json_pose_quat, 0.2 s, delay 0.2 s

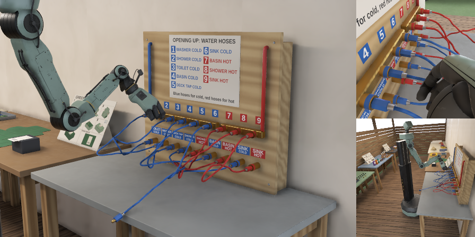R 628 269 272, 41 38 -83, 45 -88 -17, 19, tips 22 29 128, 23 83 130, 8 53 89, -13 48 79. Base. Camera 158 -1727 683, 27 94 -20, 96 -28 -1
{"arm": {"position": [0.628, 0.269, 0.272], "rotation": [0.148, -0.935, -0.201, -0.253], "gripper": 0.019, "thumb": [0.022, 0.029, 0.128], "index": [0.023, 0.083, 0.130], "middle": [0.008, 0.053, 0.089], "ring": [-0.013, 0.048, 0.079]}, "base": [0.000, 0.000, 0.000]}

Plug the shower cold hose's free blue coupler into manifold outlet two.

{"arm": {"position": [0.621, 0.267, 0.269], "rotation": [0.147, -0.934, -0.200, -0.257], "gripper": 0.020, "ring": [-0.013, 0.048, 0.080]}}
